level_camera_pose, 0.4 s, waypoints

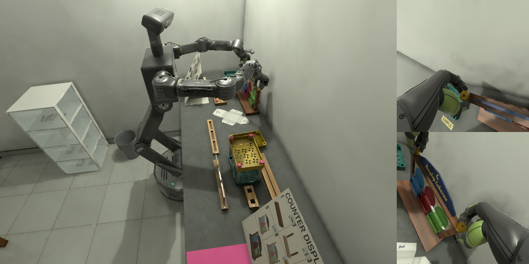R 330 721 1120, -1 100 0, 82 1 58, 20, tips 15 30 124, 24 64 125, 6 65 124, -10 40 62, -21 39 56. L 296 717 1417, 0 100 -1, -63 0 -78, 22, tips 15 -29 124, 23 -65 125, 6 -66 125, -9 -40 63, -20 -39 56. Base. Camera 925, -6 69 72, 100 8 0
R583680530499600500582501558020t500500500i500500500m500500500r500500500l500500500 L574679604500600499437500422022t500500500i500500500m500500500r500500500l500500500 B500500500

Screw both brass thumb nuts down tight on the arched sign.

R582680530499600499600501504005t501509498i499493498m500496499r500500496l501501497 L574679605500600499404500470005t500489497i500505499m500506499r499500496l500500496
